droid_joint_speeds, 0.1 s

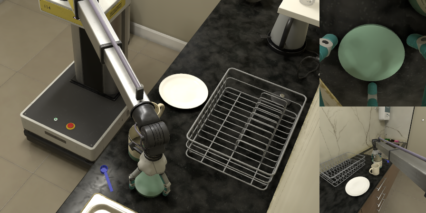R joints -51 268 271 0 -90 -86, 669 759 17, 1 0 -100, -73 68 -1, 114, tips 0 -66 147, 56 31 147, -56 32 147. Torso joints 634. Camera 1471 1120 1344, -62 -27 -73, -46 88 6

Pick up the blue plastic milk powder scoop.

[0.00, 0.000, 0.000, 0.00, 0.00, 0.00, 0.17, 0.000, 0.000, 0.000, 0.000, 0.000, 0.000, 0.000, 0.000, 0.000, 0.000]
